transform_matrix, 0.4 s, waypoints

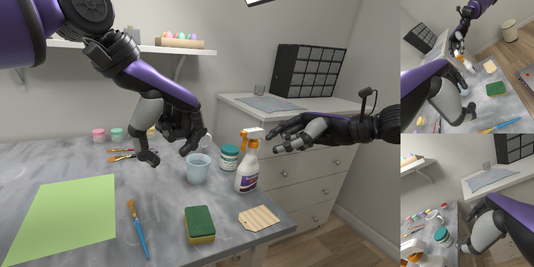R 741 -244 132, 35 75 -56, 90 -43 -1, 49, tips 26 30 218, 26 133 219, 11 76 130, -17 70 116, -38 68 105. L 659 176 179, 2 0 -100, -20 98 -1, 31, tips 27 -40 206, 29 -118 199, 10 -76 130, -18 -71 116, -37 -68 104. Camera 235 287 435, 84 -37 -39, -38 -92 6
right matrix: 0.246 0.904 0.349 0.741 0.508 -0.427 0.748 -0.244 0.825 -0.007 -0.564 0.132; gripper: 0.049; thumb: 0.026 0.030 0.218; index: 0.026 0.133 0.219; middle: 0.011 0.076 0.130; ring: -0.017 0.070 0.116; little: -0.038 0.068 0.105
left matrix: -0.979 -0.201 0.019 0.659 -0.201 0.980 -0.003 0.176 -0.018 -0.006 -1.000 0.179; gripper: 0.031; thumb: 0.027 -0.040 0.206; index: 0.029 -0.118 0.199; middle: 0.010 -0.076 0.130; ring: -0.018 -0.071 0.116; little: -0.037 -0.068 0.104

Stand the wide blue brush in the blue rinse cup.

right matrix: 0.247 0.903 0.350 0.741 0.508 -0.429 0.747 -0.244 0.825 -0.007 -0.565 0.132; gripper: 0.048; thumb: 0.027 0.030 0.218; little: -0.037 0.068 0.105
left matrix: -0.974 -0.228 0.003 0.629 -0.228 0.974 0.002 0.224 -0.003 0.002 -1.000 0.147; gripper: 0.015; thumb: 0.029 -0.052 0.196; index: 0.030 -0.108 0.198; ring: -0.018 -0.070 0.115; little: -0.036 -0.068 0.104
